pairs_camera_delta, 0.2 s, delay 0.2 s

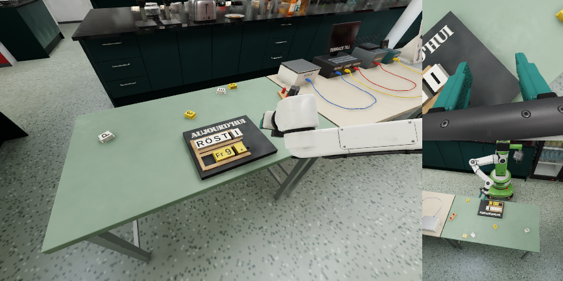R 221 -52 570, 13 4 99, 98 15 -14, 60. Base. Head -29 47. Camera 496, 0 -68 -73

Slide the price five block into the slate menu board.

position x=+83 y=-22 z=+22 rotation rx=+0.7 ry=+19.0 rz=+19.3
